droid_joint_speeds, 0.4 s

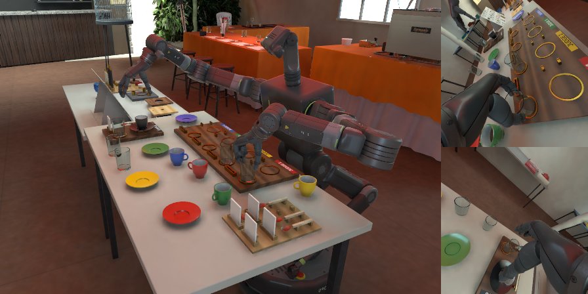R joints 118 54 -73 79 -102 86 -156, 620 -357 227, 0 0 -100, 100 0 0, 96, tips 15 -12 123, 21 106 124, 4 106 125, -13 107 122, -28 104 102. L joints 118 72 -92 129 113 -62 -20, 385 183 88, 2 1 -100, -27 96 0, 49, tips 15 -12 125, 24 -75 125, 6 -76 125, -10 -43 56, -22 -41 51. Torso joints 146. Base. Camera 965 1096 622, -42 -81 -40, -89 45 1

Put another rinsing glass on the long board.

[0.00, 0.00, 0.00, 0.00, 0.00, 0.00, 0.00, 0.00, 0.000, 0.000, 0.000, 0.000, 0.000, 0.000, 0.000, 0.000, 0.000, 0.000, 0.000, 0.000, 0.000, 0.000, 0.000, 0.02, -0.02, 0.01, 0.00, 0.00, -0.03, 0.02, 0.47, -0.002, 0.032, 0.003, 0.002, -0.015, 0.001, 0.001, -0.017, 0.003, 0.000, 0.000, 0.000, 0.000, 0.000, 0.000, 0.000, 0.000, 0.000, 0.000]
